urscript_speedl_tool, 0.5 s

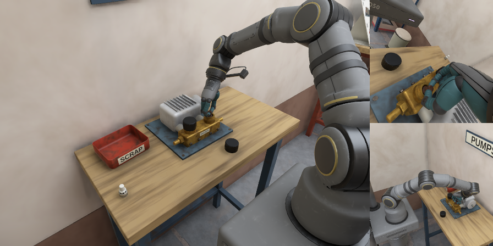R 71 431 638, -3 100 -4, -55 -5 -83, 2, tips 14 27 91, 16 47 92, 5 38 53. Base. Camera 1325, -1 59 81, 100 1 0

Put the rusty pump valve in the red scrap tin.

speedl(in_tool([0.000, 0.002, -0.048, 0.00, 0.00, 0.00]), a=5)
rq_move(255)
set_thumb([0.000, 0.000, 0.000])
set_index([0.000, 0.000, 0.000])
set_middle([0.000, 0.000, 0.000])
set_base([0.000, 0.000, 0.000])
